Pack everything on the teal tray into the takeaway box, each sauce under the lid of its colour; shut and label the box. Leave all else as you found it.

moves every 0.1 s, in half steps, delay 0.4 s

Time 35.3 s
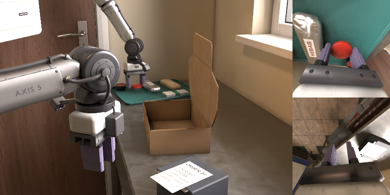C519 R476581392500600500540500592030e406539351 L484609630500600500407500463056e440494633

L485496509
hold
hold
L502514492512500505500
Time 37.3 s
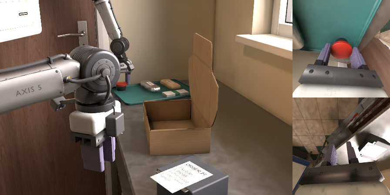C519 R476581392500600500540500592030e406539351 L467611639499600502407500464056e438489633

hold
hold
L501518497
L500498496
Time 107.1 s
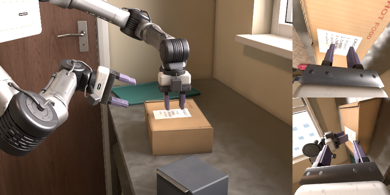C519 R487577490593534509466594497061e438565405 L519595506501600500600499509036e489536581

R500500500 L500468500e508480505
L500434504498500501534
L502422522
L499428538501500502500
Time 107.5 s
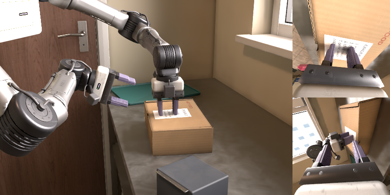C519 R487577490594534509466594497061e438565405 L515599506501600500600499509036e487538581

L496434549
L499436554
L500436556
L500442551
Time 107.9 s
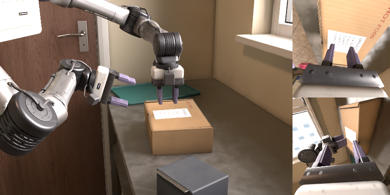C519 R487577490594534509466594497061e438565405 L515588508501600499600500509036e488533585

L499466531
L499488510
L500500500
hold
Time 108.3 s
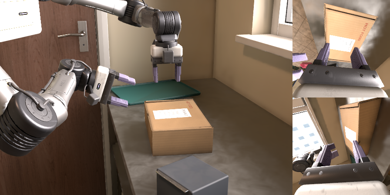C519 R487577490594534509466594497061e438565405 L514573519500600500600500509065e485524595

hold
hold
hold
hold
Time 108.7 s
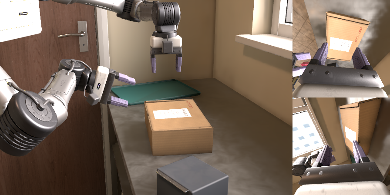C519 R487577490594534509466594497061e438565405 L514569523500600500600500509070e484521599

hold
hold
hold
hold
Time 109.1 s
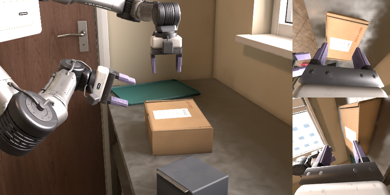C519 R487577490594534509466594497061e438565405 L514569523500600500600500509070e484522599

hold
hold
hold
hold
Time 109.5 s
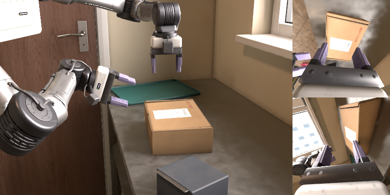C519 R487577490594534509466594497061e438565405 L514569523500600500600500509070e484522599

hold
hold
hold
hold
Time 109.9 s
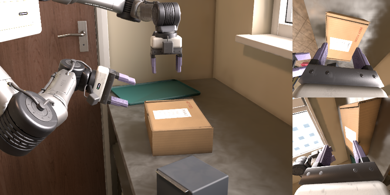C519 R487577490594534509466594497061e438565405 L514569523500600500600500509070e484522599

done
